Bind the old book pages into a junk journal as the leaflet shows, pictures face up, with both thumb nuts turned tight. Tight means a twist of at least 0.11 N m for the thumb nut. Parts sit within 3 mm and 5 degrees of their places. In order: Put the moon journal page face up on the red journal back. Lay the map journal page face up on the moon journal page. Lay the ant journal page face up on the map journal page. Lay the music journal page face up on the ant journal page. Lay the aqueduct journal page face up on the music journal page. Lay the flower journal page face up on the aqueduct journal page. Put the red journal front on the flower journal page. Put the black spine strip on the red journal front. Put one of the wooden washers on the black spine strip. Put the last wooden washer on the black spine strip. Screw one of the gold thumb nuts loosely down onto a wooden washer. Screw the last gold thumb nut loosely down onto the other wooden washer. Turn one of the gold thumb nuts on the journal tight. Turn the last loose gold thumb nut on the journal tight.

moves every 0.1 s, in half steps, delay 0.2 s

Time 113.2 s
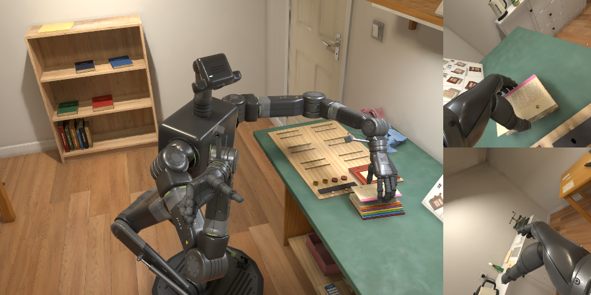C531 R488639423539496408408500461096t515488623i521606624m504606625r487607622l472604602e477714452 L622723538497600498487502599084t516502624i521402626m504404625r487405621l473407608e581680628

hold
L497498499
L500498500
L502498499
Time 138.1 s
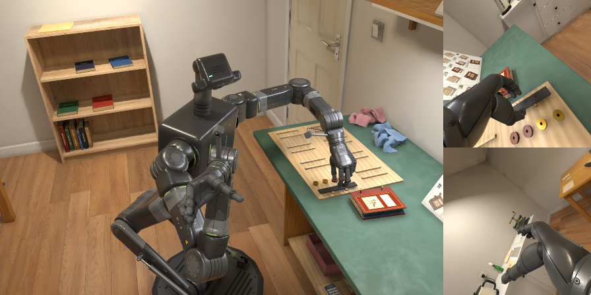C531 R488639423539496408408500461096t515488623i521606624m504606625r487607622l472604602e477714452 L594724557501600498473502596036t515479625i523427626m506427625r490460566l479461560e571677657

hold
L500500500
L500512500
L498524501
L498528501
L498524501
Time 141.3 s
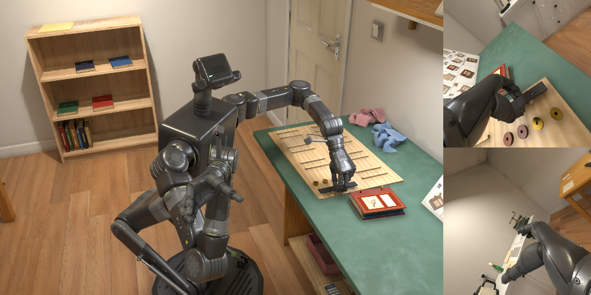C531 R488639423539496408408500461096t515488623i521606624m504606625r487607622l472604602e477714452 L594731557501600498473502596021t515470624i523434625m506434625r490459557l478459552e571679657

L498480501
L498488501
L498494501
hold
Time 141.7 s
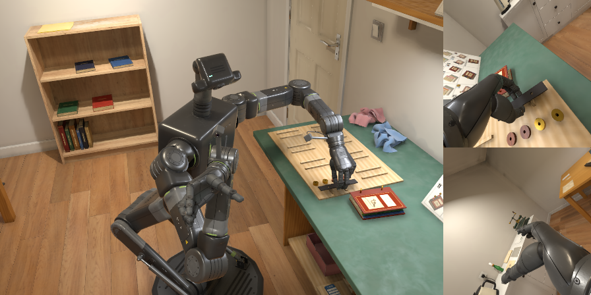C531 R488639423539496408408500461096t515488623i521606624m504606625r487607622l472604602e477714452 L594727557501600498473502596021t515470624i523434625m506434625r490457556l478458551e571678657

hold
L517484493
L536472482
L560462467500504500500e524484454
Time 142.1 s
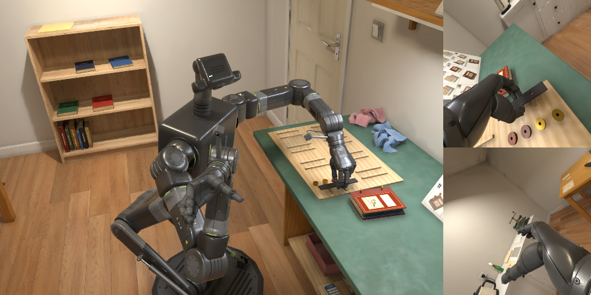C531 R488639423539496408408500461096t515488623i521606624m504606625r487607622l472604602e477714452 L595726556501600498473502596021t515470624i523434625m506434625r490457556l478458551e571678656

L576462460500510500500
L589470455500514500500
L588484456499516498500
L568494465499514498500
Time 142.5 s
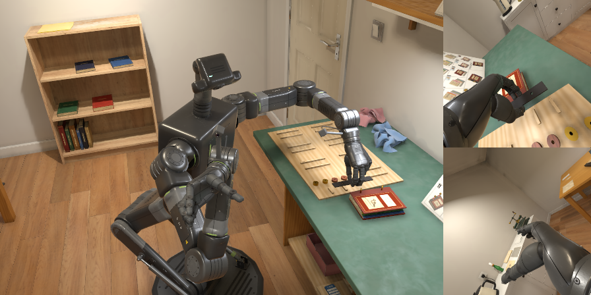C531 R488639423539496408408500461096t515488623i521606624m504606625r487607622l472604602e477714452 L607720550500600498477502597021t515470624i523434625m506434625r490457556l478458551e575676649

L542496477499510498500
L523498489
L513498495499502498500
hold
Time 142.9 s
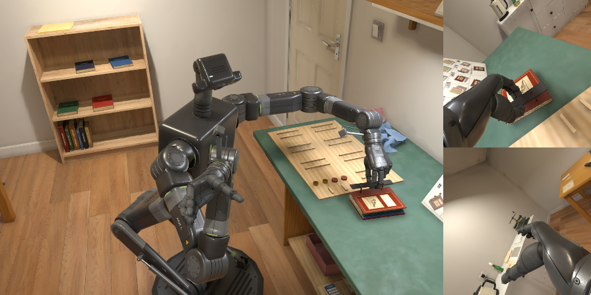C531 R488639423539496408408500461096t515488623i521606624m504606625r487607622l472604602e477714452 L621719543500600498486502599021t515470624i523434625m506434625r490457556l478458551e580677635

hold
hold
hold
hold
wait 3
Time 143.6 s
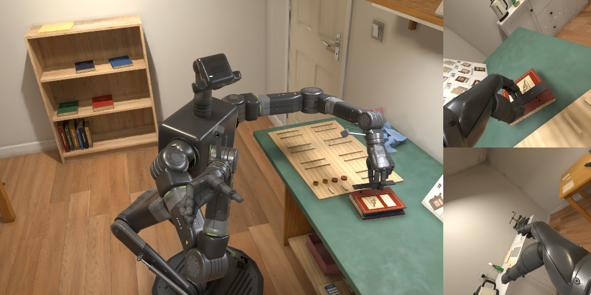C531 R488639423539496408408500461096t515488623i521606624m504606625r487607622l472604602e477714452 L622719543501600498487503599021t515470624i523434625m506434625r490457556l478458551e580678634

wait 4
L498500508
L496504514
L496508514499500498500
L497508511
L497508506
L498506504
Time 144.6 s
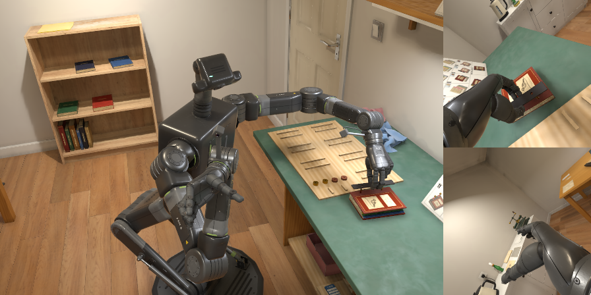C531 R488639423539496408408500461096t515488623i521606624m504606625r487607622l472604602e477714452 L621720545501600497487503599021t515470624i523434625m506434625r490457556l478458551e580678636

L498506501
L498506501
L498506501t500493498i500503500
L498504501
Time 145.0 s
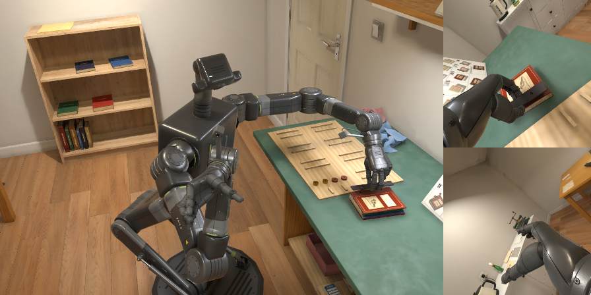C531 R488639423539496408408500461096t515488623i521606624m504606625r487607622l472604602e477714452 L621722546501600497487503599021t515470624i523434625m506434625r490457556l478458551e579679637

L498502501
hold
hold
hold
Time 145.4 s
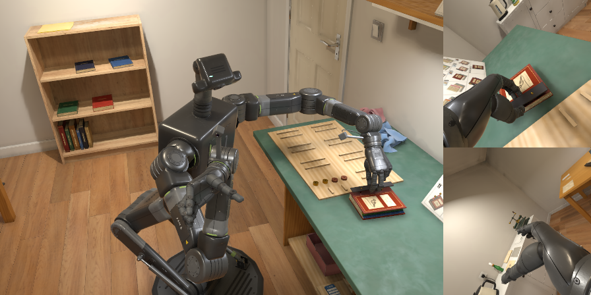C531 R488639423539496408408500461096t515488623i521606624m504606625r487607622l472604602e477714452 L621723546501600497487503599021t515469624i524434625m506434625r490457556l478458551e579680637

L498506501e501496497
L498514501t500495498i500502499m500503499
L498512501t500498500i500501500m500501500
Lt500501500i500499500m500499500
Lt500501500i500498500
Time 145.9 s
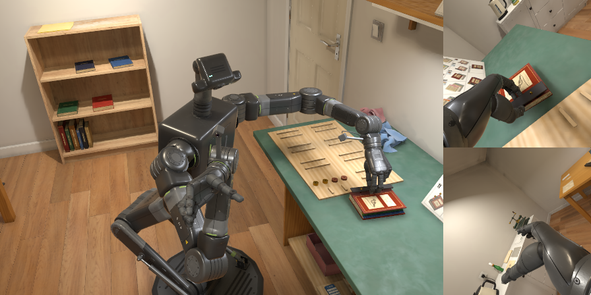C531 R488639423539496408408500461096t515488623i521606624m504606625r487607622l472604602e477714452 L621725546502600497487503599021t515470624i524434625m506434625r490457556l478458551e579679637

Lt500502500i500497500m500498500
Lt500502500i500497500m500497500
Lt500503500i500496500m500496500
Lt500503500i500496500m500498500
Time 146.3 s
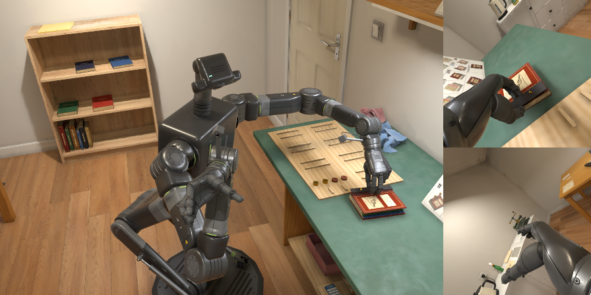C531 R488639423539496408408500461096t515488623i521606624m504606625r487607622l472604602e477714452 L621726546501600497487503599024t515472624i524432625m507432625r490457556l478458551e579680637

Li500496501
hold
hold
Li500498500
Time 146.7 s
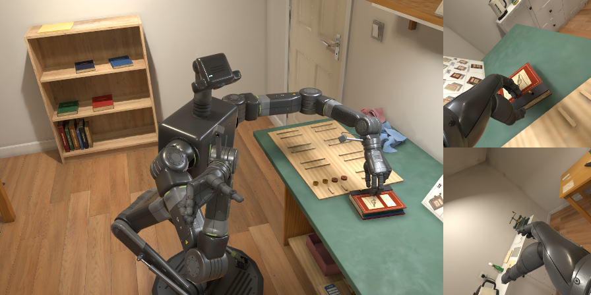C531 R488639423539496408408500461096t515488623i521606624m504606625r487607622l472604602e477714452 L621726546501600497487503599031t515475624i524429626m507430625r490457556l478458551e579680637

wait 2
Li500499500
hold
L498490501
L498474501i499500500
L500458500t500501500i500501500r500501502l500501501
L498448501t500502500i500502500r500502504l500502504
L498456501r500503505l500501503
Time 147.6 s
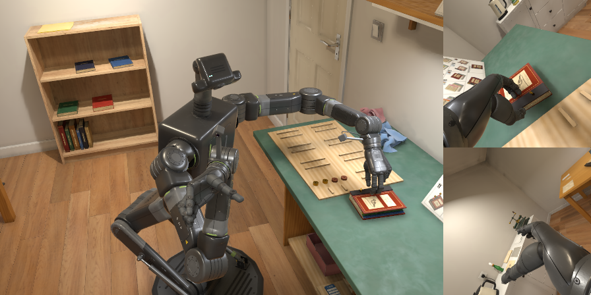C531 R488639423539496408408500461096t515488623i521606624m504606625r487607622l472604602e477714452 L621724546501600497487503599032t515475624i523427626m507430625r490457556l478458551e579679637

L498476501r500501506l501501505
Lm500499500
Lr500500504l500500503
L498496501l500500502
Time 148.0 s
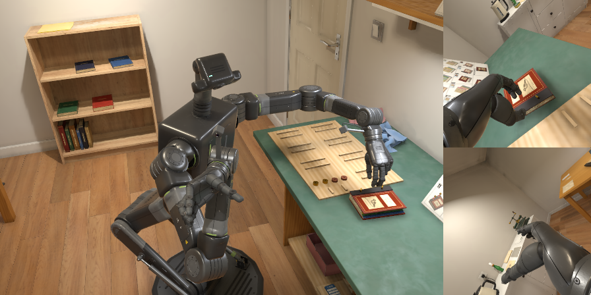C531 R488639423539496408408500461096t515488623i521606624m504606625r487607622l472604602e477714452 L621716546501600497487503599032t515476624i523429625m507430625r490460561l478460555e579676637

Lr500500502l500500502
hold
Lt500502501i500498501m500501500r500500501
Lt500509502i499490502m499508496
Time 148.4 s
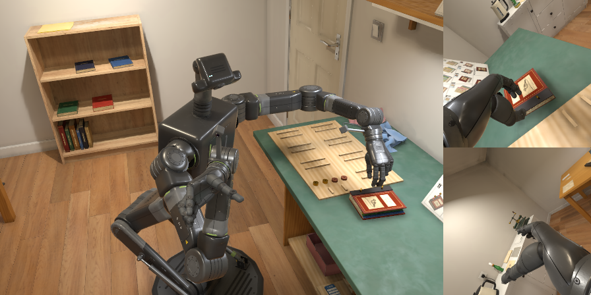C531 R488639423539496408408500461096t515488623i521606624m504606625r487607622l472604602e477714452 L621716546501600497487503599033t515477624i523429625m507429625r490460565l478460558e579676637

Lt500521502i496478501m498522479
Lt500529499i494472498m499527459
Lt500527497i494476496m501519459l501501501
Li495486497
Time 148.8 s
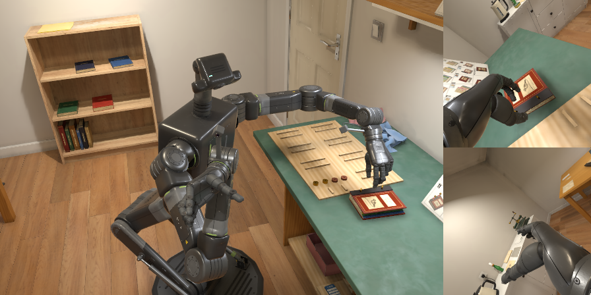C531 R488639423539496408408500461096t515488623i521606624m504606625r487607622l472604602e477714452 L621716546501600497487503599046t515490626i521413627m504445612r490460566l478460559e579676637

Lm501500488
Lm500499494
hold
hold
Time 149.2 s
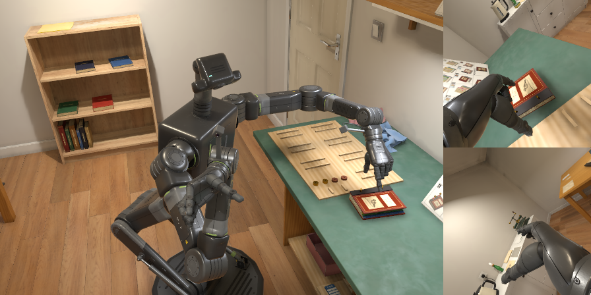C531 R488639423539496408408500461096t515488623i521606624m504606625r487607622l472604602e477714452 L621716546501600497487503599072t515512623i515394624m506457576r490460566l479461560e579676637

L490500518t500496501i500506502
L480500537t500493502i500509502
L468500560501498502500t500492501i500509501
L460502574t500491500i500507500e473496573
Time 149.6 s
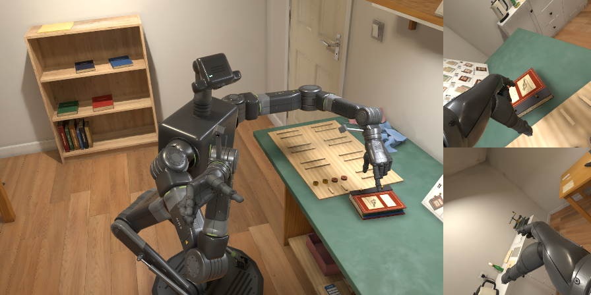C531 R488639422539496408408500461096t515488623i521606624m504606625r487607622l472604602e477714452 L619717549502600497487503599066t515509624i515399625m506457574r490460566l479461560e578677641

L454510585503498501500t500490499i500509496
L454518585503500501500t500490495i500512489
L458532575504500502500t500489489i500513484
L466540564t501488484i501511486
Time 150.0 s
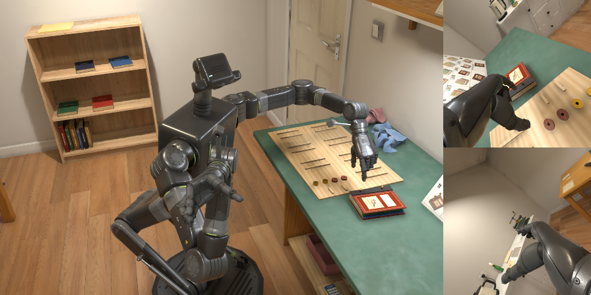C531 R488639423539496408408500460096t515488623i521606624m504606625r487607622l472604602e477714452 L612718563502600498485502599050t515498624i515410624m506457574r490460566l479461560e573676653

L475538545t501490486i501510492
L482528529501498502500t501492492i501503497
L490516515t500497497i500504499
L495508507t500495499i500502500
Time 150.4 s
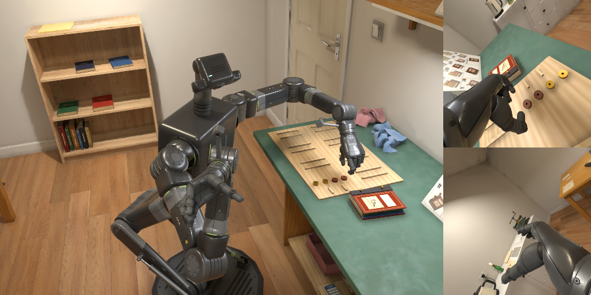C531 R488639423539496408408500461096t515488623i521606624m504606625r487607622l472604602e477714452 L605726575500600500485500599027t516483607i516426607m506457574r490460566l479461560e565678666

L498502504t500495499i501506499m500500499r500500499l500500499
Lt500499500i500501500m501500500r499500500l500499500
Lt501497499i501505499r500500499l500500499
Lt501489497i502510496m500500498r500500497l500500498
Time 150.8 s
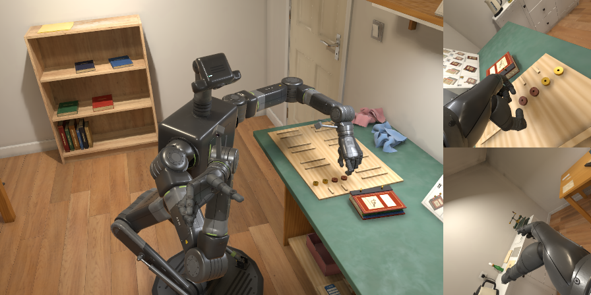C531 R488639423539496408408500461096t515488623i521606624m504606625r487607622l472604602e477714452 L605728576500600500485500599020t516478606i517430607m506457574r490460566l479461559e564679667

Lt500501500i500499500m500500501r500500501l500501500
Lt500503501i499494502r500500501l500500501
hold
Li499497501
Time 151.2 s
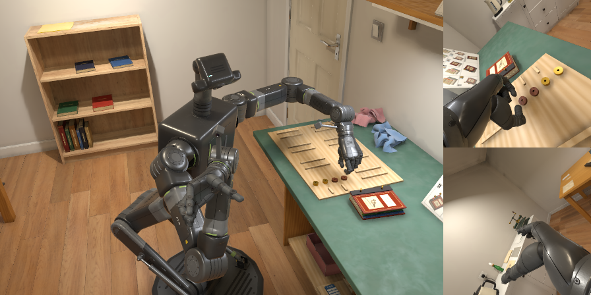C531 R488639423539496408408500461096t515488623i521606624m504606625r487607622l472604602e477714452 L605728576500600500485500599014t517474605i518434606m506457573r490460565l479461559e564679667

hold
L498502497
L501512490
L500522488
L499526491
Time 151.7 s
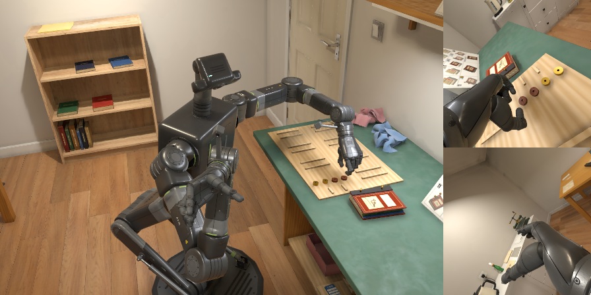C531 R488639423539496408408500461096t515488623i521606624m504606625r487607622l472604602e477714452 L605728575500600500485500599021t517478606i517428608m507457575r490460566l478461560e564679666

L498526497
L499522498
L498516501
L498510501
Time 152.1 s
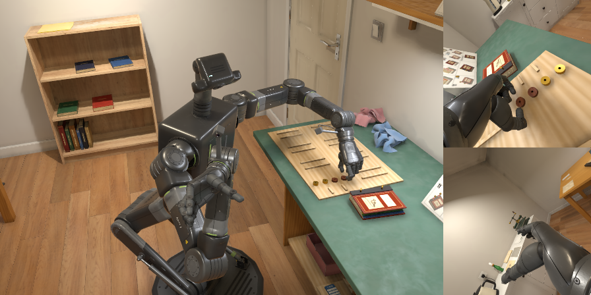C531 R489639423539496408408500461096t515488623i521606624m504606625r487607622l472604602e477714452 L605733574500600500485500599021t517478606i517428608m507457575r490460566l478461560e565681665

L498504501
hold
hold
Lt500495500i500505500
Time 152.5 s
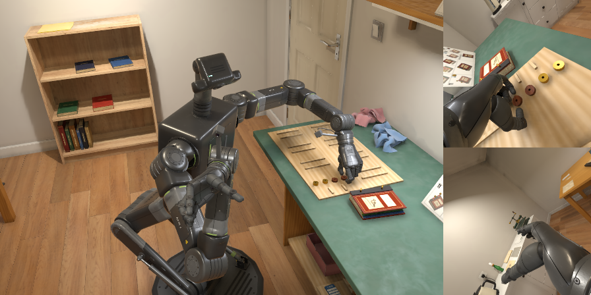C531 R488639423539496408408500461096t515488623i521606624m504606625r487607622l472604602e477714452 L605736574500600500485500599021t517478606i517428608m507457575r490460566l478461560e565681665

hold
Li501505500
Li501505500
Li501505500
Lt500498500i500505500
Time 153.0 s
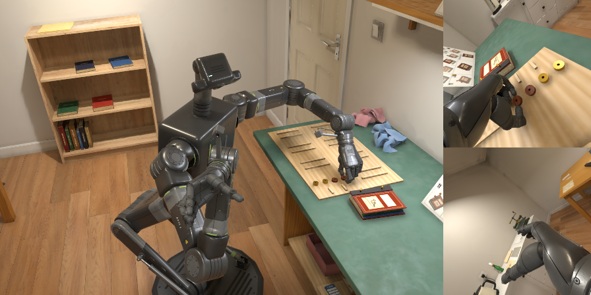C531 R488639423539496408408500461096t515488623i521606624m504606625r487607622l472604602e477714452 L605736574500600500485500599015t517474606i517433608m507457575r490460566l478461560e565681665

Lt500497500i500505500
Lt501499500i500501500
Lt501499499i501502499m500500499r500500499l500500499
Lt501497499i501503498m500500497r500500497l501500497
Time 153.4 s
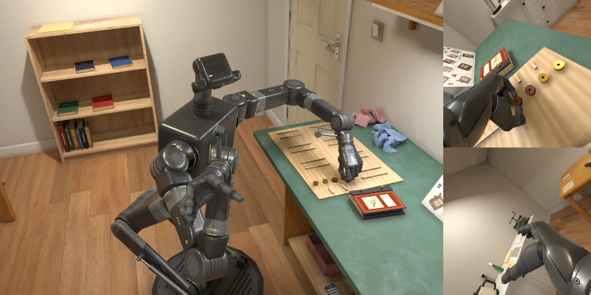C531 R488639423539496408408500461096t515488623i521606624m504606625r487607622l472604602e477714452 L605736574500600500485500599011t517472606i518438608m507457575r490460566l478461560e565681665

hold
Lt500496499i501505498m500500497r500500497
Lm500500497r500500497l501500497
L498496501i500505498m500500497
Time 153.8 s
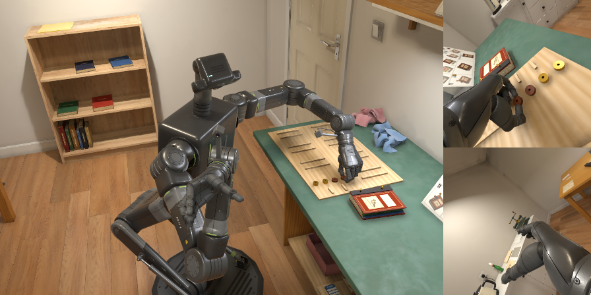C531 R488639423539496408408500461096t515488623i521606624m504606625r487607622l472604602e477714452 L605736574500600500485500599009t518471606i518438608m507457572r490460563l479461557e565681665

Lm500500497r500500497
Lm500500497r500499497l500499498
L499492498
L497484499t499498499m500500497
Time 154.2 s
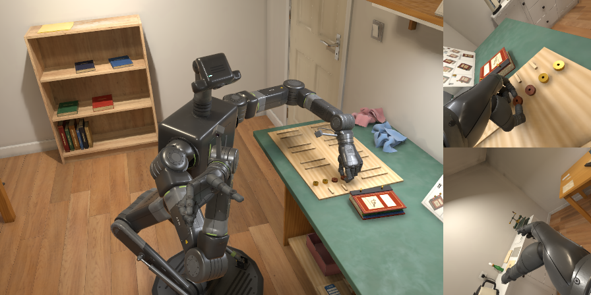C531 R488639423539496408408500461096t515488623i521606624m504606625r487607622l472604602e477714452 L605736574500600500485500599009t518470607i518437608m507456568r490460560l479461554e565681665

L497474499
L498466501m500499498r499499499l500499499e501484502
L498470501
L498484501
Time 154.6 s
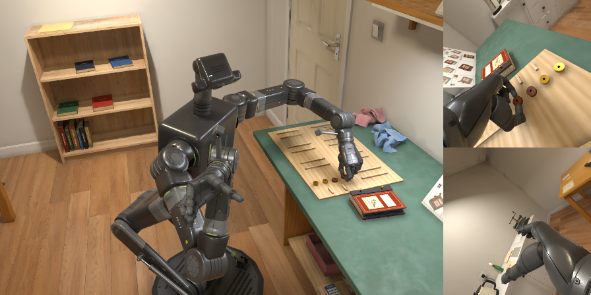C531 R488639423539496408408500461096t515488623i521606624m504606625r487607622l472604602e477714452 L605733574500600500485500599009t518470607i518437608m507456565r490459558l479460553e565680665

hold
hold
hold
hold
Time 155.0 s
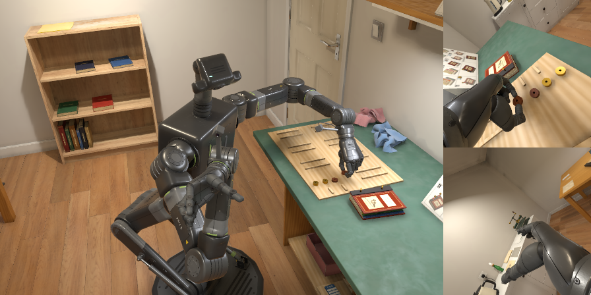C531 R488639423539496408408500461096t515488623i521606624m504606625r487607622l472604602e477714452 L605730574500600500485500599009t518470607i518437608m507456564r490458558l478459552e566679665

hold
L499498498
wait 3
L507480489
L519462477
L537448460
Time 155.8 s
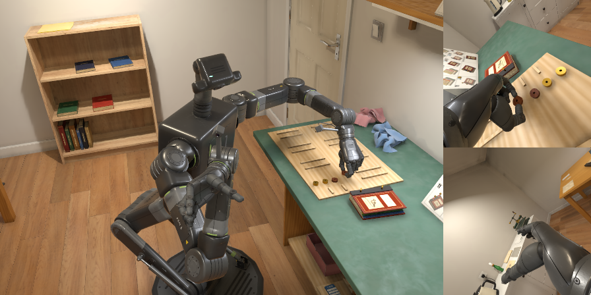C531 R488639423539496408408500461096t515488623i521606624m504606625r487607622l472604602e477714452 L605730574500600500485500599009t518470607i518437608m507456564r490458558l478459552e566679664

L549446446
L560458432
L568474426t498498498i501506497r500499500
L569488425e538494399
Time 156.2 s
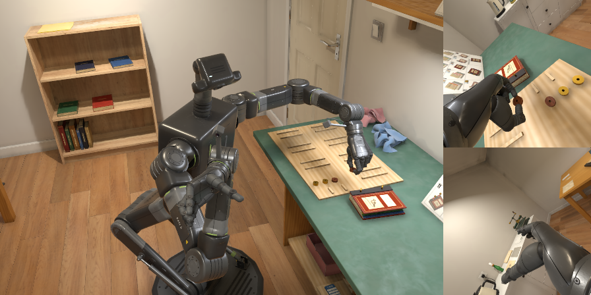C531 R488639423539496408408500461096t515488623i521606624m504606625r487607622l472604602e477714452 L612722566499600500485500599009t518470607i518437608m507456564r490458558l478459552e571677657

L565496429e530494401
L549498446e518496424
L533498465
L519496482
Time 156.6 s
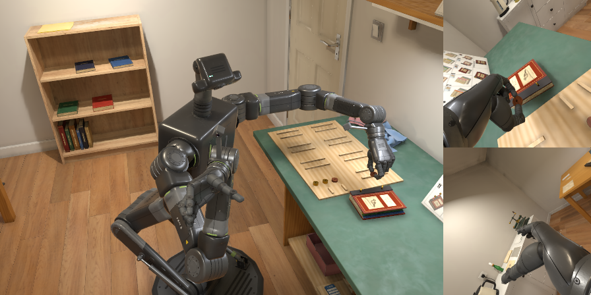C531 R489639423539496408408500461096t515488623i521606624m504606625r487607622l472604602e477714452 L628718550499600500485500599009t517470606i518437608m507456564r490458558l478459552e580676633

L508496490
L502498496
L500500500499500498500
hold
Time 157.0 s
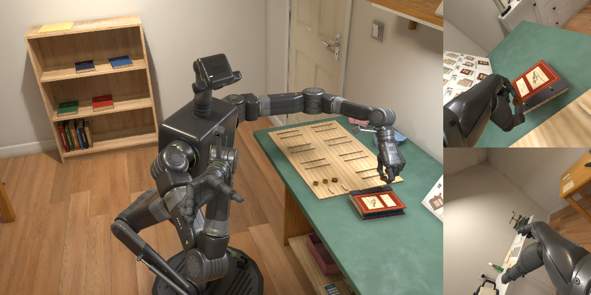C531 R488639423539496408408500461096t515488623i521606624m504606625r487607622l472604602e477714452 L632718546500600500485500599009t517470606i518437608m507456564r490458558l478459552e581676629

hold
hold
hold
hold
hold
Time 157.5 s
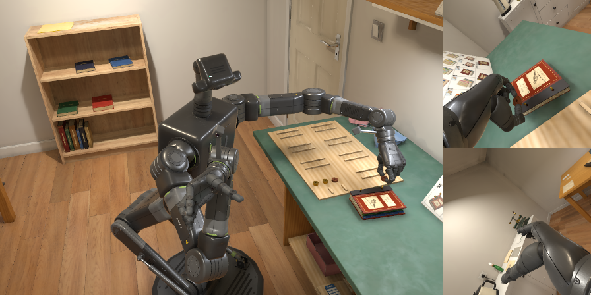C531 R488639423539496408408500461096t515488623i521606624m504606625r487607622l472604602e477714452 L632719546500600500485500599009t517470606i518437608m507456564r490458558l478459552e581676629

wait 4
L498510501
L498522501
L497526502
L497520502
L498514501
L498512501
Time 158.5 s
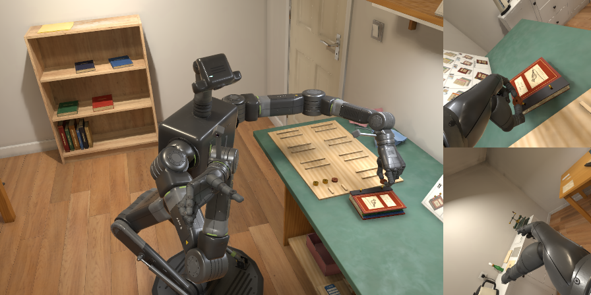C531 R488639423539496408408500461096t515488623i521606624m504606625r487607622l472604602e477714452 L632722546500600500485500599009t517470606i518437608m507456564r490458558l478459552e581678629

L498510501
L498508501
L498504501
hold
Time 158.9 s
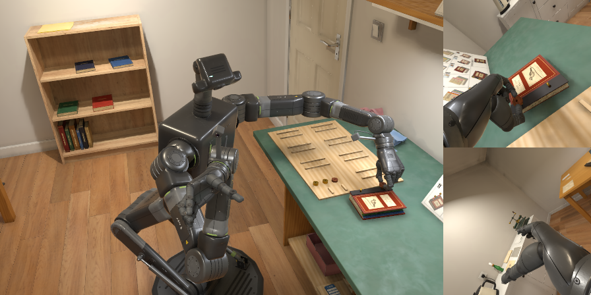C531 R488639423539496408408500461096t515488623i521606624m504606625r487607622l472604602e477714452 L632725546500600500485500599009t517470606i518437608m507456564r490458558l478459552e581680630

hold
hold
L498508501
L498516501t499499500i501505498
Lt500499500i501502499
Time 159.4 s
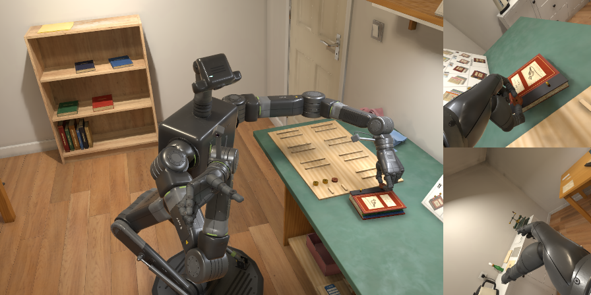C531 R488639423539496408408500461096t515488623i521606624m504606625r487607622l472604602e477714452 L632726546500600500485500599009t517470606i518437608m507456564r490458558l478459552e581680630

L500502500t500501500i500499500
hold
Lt500503500i499498500
Lt500503500i500497500
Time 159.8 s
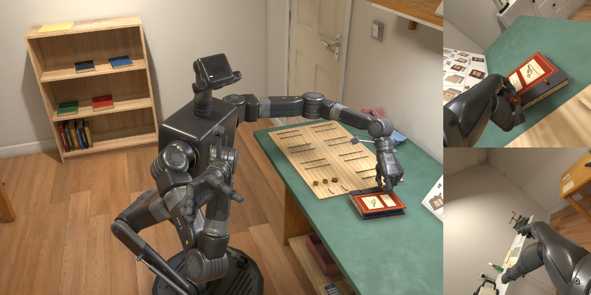C531 R488639423539496408408500461096t515488623i521606624m504606625r487607622l472604602e477714452 L632729546500600500485500599010t517471607i518436609m507456564r490458558l478459552e581681629

Lt499506500i499493499m500500502r500501501l500500501
Lt499506500i499493499m500501505r500500503
Lt500504499m500500506r500500504l500502505
Lm500500506r500500504
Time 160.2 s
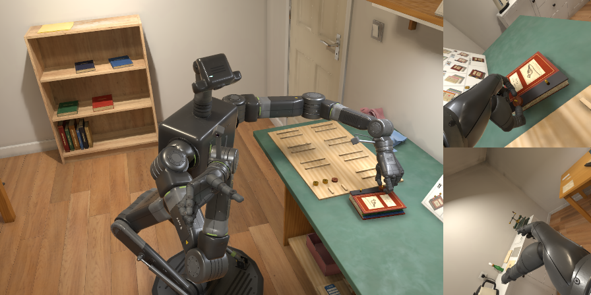C531 R488639423539496408408500461096t515488623i521606624m504606625r487607622l472604602e477714452 L632729546500600500485500599018t516476607i517431608m507456565r490458558l478459553e581681629

Lt501500500m500500505r500500503l500500503
Lr500500502l501500502
Lr500500502
Ll501501502
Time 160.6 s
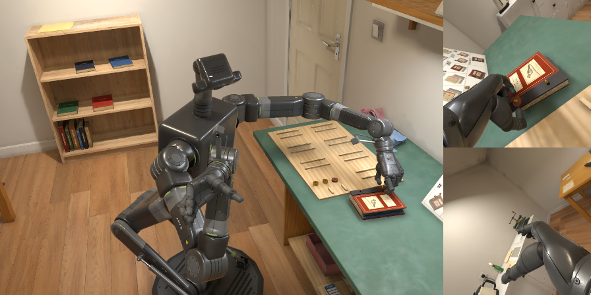C531 R488639423539496408408500461096t515488623i521606624m504606625r487607622l472604602e477714452 L632729546500600500485500599022t517479606i517428608m507456573r490458563l478460557e581681629

hold
Lm500500501r500501501
L498486501l500500501
L498462501r500501501
L484446512r500501501
L460442530e494470545
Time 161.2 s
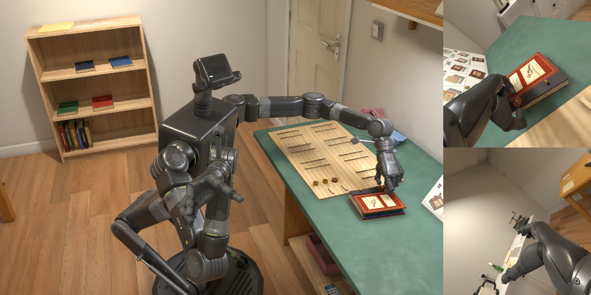C531 R488639423539496408408500461096t515488623i521606624m504606625r487607622l472604602e477714452 L632727546500600500485500599022t517479607i517428608m507456574r490459565l479461559e581680630

L436460549e485476574
L420486561e475490591
L413514565e467504594
L412528568501502502500
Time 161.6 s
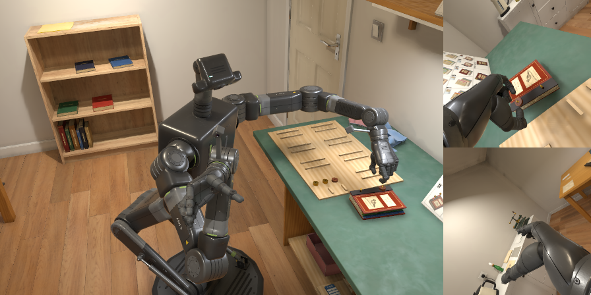C531 R488639423539496408408500461096t515488623i521606624m504606625r487607622l472604602e477714452 L625718551501600500485500599022t517479607i517428608m507456574r490460566l479461560e579676639

L413532565
L415532564
L429526553
L447518540
